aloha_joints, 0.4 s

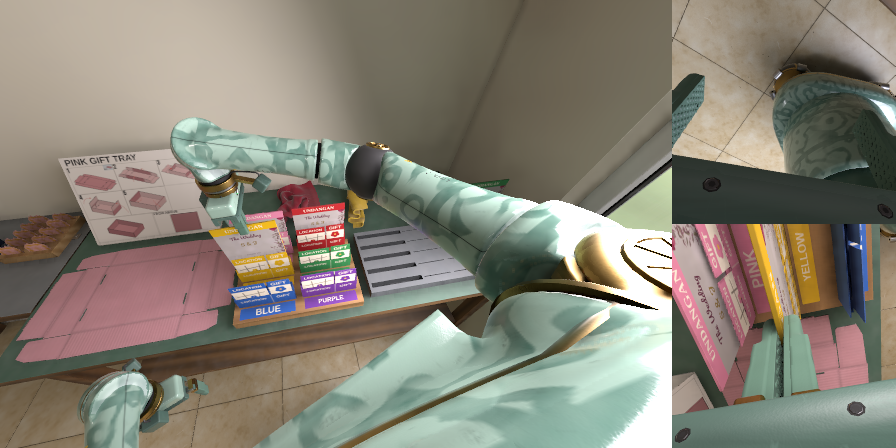R joints 80 9 -73 72 116 -126 35, 520 -41 1037, -1 -4 -100, -93 36 0, 3. L joints 1 5 -1 95 41 -111 38, 346 264 736, 0 0 -100, 0 -100 0, 110. Torso joints 398. Base. Head -32 48. Camera 113 -42 1434, 57 -35 -74, -53 -85 0
[0.014, 0.094, -0.023, 1.656, 0.722, -1.940, 0.661, 1.00, 1.398, 0.161, -1.279, 1.257, 2.024, -2.202, 0.614, 0.02, 0.398, 0.000, 0.000, 0.000, -0.559, 0.837]

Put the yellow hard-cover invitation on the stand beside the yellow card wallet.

[0.014, 0.093, -0.023, 1.656, 0.722, -1.940, 0.661, 1.00, 1.287, 0.208, -1.253, 1.304, 1.882, -2.095, 0.531, 0.00, 0.398, 0.000, 0.000, 0.000, -0.558, 0.838]
